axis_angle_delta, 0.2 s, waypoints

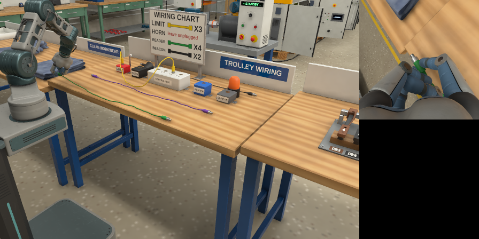R 501 446 907, 3 60 -80, -1 -80 -60, 0, tips 0 22 127, 14 0 156, 0 -18 95, -15 0 157. Base. Camera -477 -1098 1468, 73 50 -46, 57 -82 0

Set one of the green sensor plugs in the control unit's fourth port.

position: 2.0 -4.2 2.9; rotation: 0.01 -0.93 0.37 9.4; thumb: 0.0 0.6 -0.7; index: -2.0 0.0 -1.2; middle: 0.0 -0.6 0.2; ring: 2.1 0.0 -1.2
base: 0.0 0.0 0.0
